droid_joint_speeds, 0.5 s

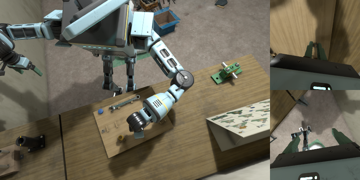R joints 139 77 -80 126 113 -111 54, 353 -356 247, 0 0 -100, 0 -100 0, 110. L joints 104 47 -75 94 80 -95 152, 549 282 53, 1 0 -100, 95 30 1, 16. Torso joints 383. Base. Camera 705 358 973, -40 -14 -91, -16 98 -8

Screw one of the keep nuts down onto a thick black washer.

[-0.01, 0.00, 0.00, 0.00, 0.00, 0.00, 0.00, 0.00, 0.04, 0.55, 0.18, 0.46, 0.20, -0.17, 0.22, 0.91, 0.001, 0.000, 0.000, 0.000]
